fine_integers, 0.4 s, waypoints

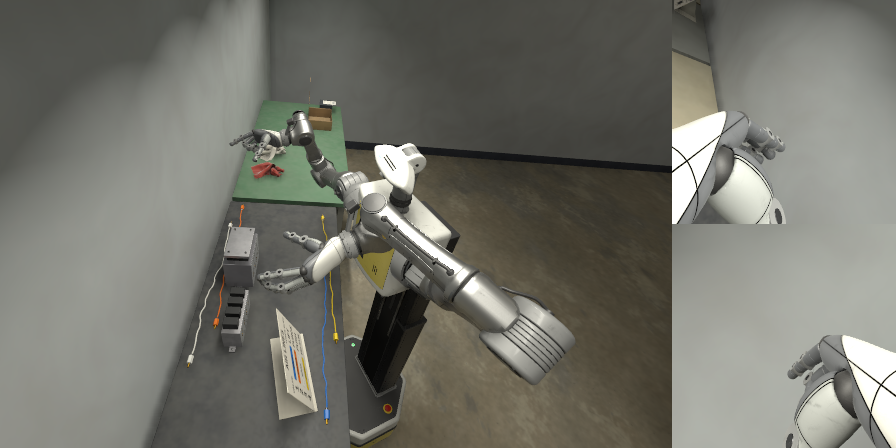R 406 -493 1470, 86 39 -32, 43 -90 4, 74, tips 9 -10 133, 17 112 134, 7 47 80, -11 44 72. L 485 127 1558, 66 -71 -25, -65 -71 27, 104, tips 9 10 133, 25 -112 135, 7 -113 135, -11 -113 131. Base. Camera 641 623 2108, -39 -65 -65, -90 43 10
40611,-49326,146967,-23165,-5562,-16829,7354,874,-1010,13301,1674,11225,13389,659,4703,8043,-1076,4381,7152,48477,12737,155836,20065,-5539,13670,10370,877,990,13310,2492,-11247,13484,653,-11254,13532,-1134,-11327,13127,0,0,0

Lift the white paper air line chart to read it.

40002,-49609,147050,-23127,-5554,-16872,7372,877,-993,13308,1668,11230,13386,625,4668,8086,-1078,4380,7143,47852,12441,156075,20063,-5558,13711,10370,877,987,13310,2492,-11248,13484,653,-11251,13532,-1134,-11326,13128,-8,-30,7
